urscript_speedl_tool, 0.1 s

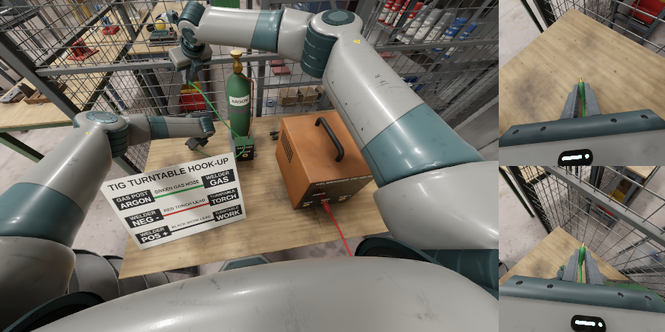R -244 351 665, -40 79 46, 76 1 65, 15. L -309 689 604, -49 82 31, 53 0 85, 15. Base. Head -9 55. Camera 707, 0 82 57, 100 0 0

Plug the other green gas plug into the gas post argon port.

speedl(in_tool([0.000, 0.000, 0.000, 0.00, 0.00, 0.00]), a=5) # right
rq_move(254) # right
speedl(in_tool([0.011, 0.001, -0.027, 0.00, 0.00, 0.00]), a=5) # left
rq_move(255) # left
set_base([0.000, 0.000, 0.00])
set_head([0.00, 0.00])
